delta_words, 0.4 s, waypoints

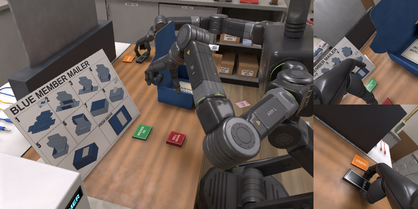R -82 617 1325, 0 100 0, -94 0 34, 33, tips 15 23 124, 24 71 125, 6 71 125, -10 41 64, -21 39 58. L 24 446 716, 1 100 0, 81 -1 -58, 96, tips 15 12 123, 24 -104 125, 6 -106 125, -10 -40 66, -22 -39 59. Base. Camera 637, 0 59 81, 100 0 0

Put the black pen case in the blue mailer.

R up 27 close 15t501513497i499493499m500494498r500500496l500500496 L right 0t499501500i500498499m500500500r500500499l501499500 B499500500
